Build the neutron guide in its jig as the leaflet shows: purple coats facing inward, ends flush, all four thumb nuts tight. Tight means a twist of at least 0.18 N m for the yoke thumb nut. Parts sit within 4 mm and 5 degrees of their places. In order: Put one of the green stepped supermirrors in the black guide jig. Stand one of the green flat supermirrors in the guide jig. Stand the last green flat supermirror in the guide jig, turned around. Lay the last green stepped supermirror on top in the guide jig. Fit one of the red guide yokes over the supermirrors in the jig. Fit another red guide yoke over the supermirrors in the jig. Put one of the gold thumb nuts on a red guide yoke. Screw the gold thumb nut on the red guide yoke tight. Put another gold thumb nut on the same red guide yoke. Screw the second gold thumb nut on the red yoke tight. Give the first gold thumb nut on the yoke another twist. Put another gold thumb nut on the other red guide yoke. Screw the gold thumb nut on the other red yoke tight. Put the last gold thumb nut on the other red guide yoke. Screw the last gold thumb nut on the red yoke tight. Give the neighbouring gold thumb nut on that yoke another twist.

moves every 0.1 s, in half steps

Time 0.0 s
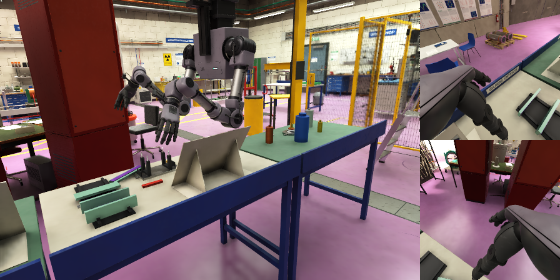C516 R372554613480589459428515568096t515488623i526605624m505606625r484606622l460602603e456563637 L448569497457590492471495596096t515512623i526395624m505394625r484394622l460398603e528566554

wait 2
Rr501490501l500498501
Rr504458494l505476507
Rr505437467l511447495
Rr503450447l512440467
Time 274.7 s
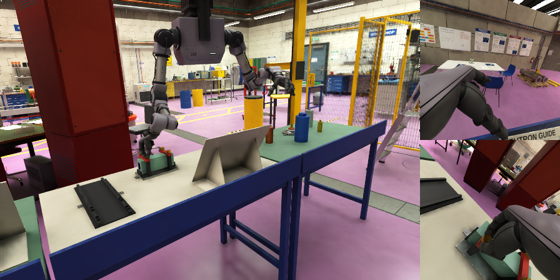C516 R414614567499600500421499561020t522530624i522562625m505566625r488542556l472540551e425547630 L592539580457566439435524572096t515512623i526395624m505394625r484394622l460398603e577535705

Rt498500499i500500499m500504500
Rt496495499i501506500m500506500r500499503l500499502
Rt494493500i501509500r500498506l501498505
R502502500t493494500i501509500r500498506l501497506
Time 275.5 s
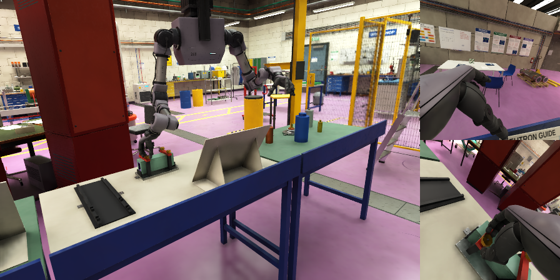C516 R414614567499600500417499556033t515523624i523571625m505571625r489540565l473538559e425547630 L592539581457566439435524572096t515512623i526395624m505394625r484394622l460398603e577535705

R500492500500466500500
R500492502500456500500
R500490500498452500500
R500490500498454500500
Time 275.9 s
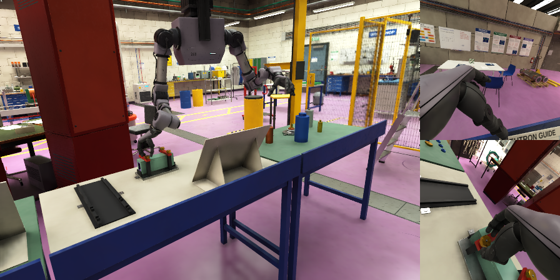C516 R414612567499600500404500527033t515523624i523571625m505571625r489540566l473538559e425547637 L592539581457566439435524572096t515512623i526395624m505394625r484394622l460398603e577535705

R500490502500460500500t500498501i500501500m500502500
R500486502500468500500
R498480504500470500500
R494484508498466500500
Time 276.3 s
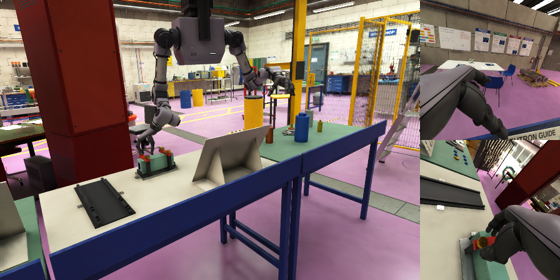C516 R414609567500600500400500504036t515521625i523572625m505572626r489540566l473538559e424546644 L592539580457566439435524572096t515512623i526395624m505394625r484394622l460398603e577535705

R492492512498456500500
R489498516500444500500
R487496516500434500500
R485496518500428498500
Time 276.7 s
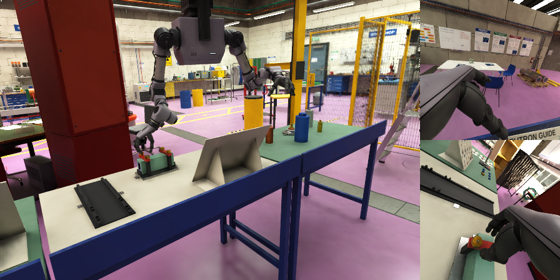C516 R412608570500600500407500463036t515521625i523572625m505572626r489540566l473538559e418542656 L592539580457566439435524572096t515512623i526395624m505394625r484394622l460398603e577535705

R485496520500422498500
R485496520498420498500
R485496518498420500500
R485498518498422500500
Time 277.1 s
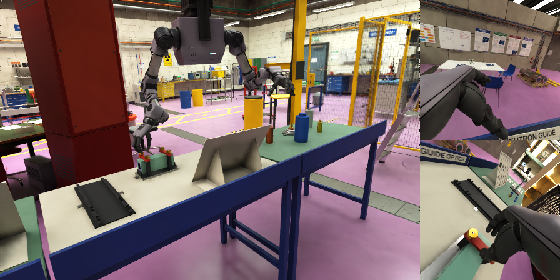C516 R409607574499600500441499419036t515521625i523572625m505572626r489540566l473538559e403531667 L592539581456566439435524572096t515512623i526395624m505394625r484394622l460398603e577535705

R485500518498422498500
R483502519500420498500
R483504519500422498500
R485504518500422498500
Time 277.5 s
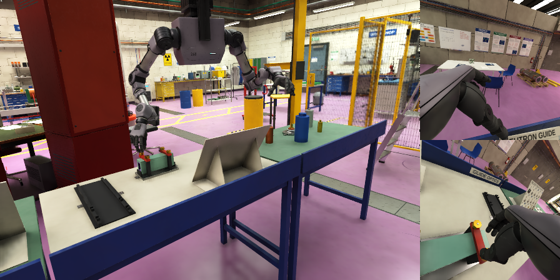C516 R406608578500600500493499400036t515521625i523572625m505572626r489540566l473538559e385518667 L592539581456566439435524572096t515512623i526395624m505394625r484394622l460398603e577535705

R485504518500426498500
R487504516500432498500
R488504514502440500500
R490504512500450500500
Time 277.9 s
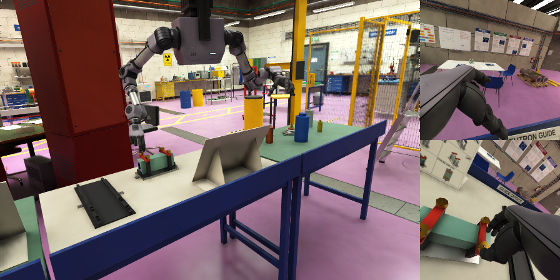C516 R404609581500600500539500408036t515521625i523572625m505572626r489540566l473538559e374508661 L592539581457566439435524572096t515512623i526395624m505394625r484394622l460398603e577535705

R492502508500460500500
R494502508500472500500
R498500504500482500500
hold
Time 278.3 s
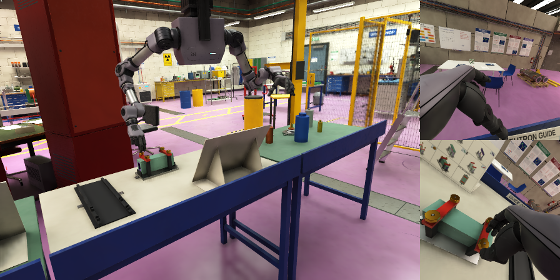C516 R403609583500600499555499416036t515521625i523572625m505572626r489540566l473538559e369504657 L592539581457566439435524572096t515512623i526395624m505394625r484394622l460398603e577535705

R500500500502496500500
hold
R500500500500500500500
hold
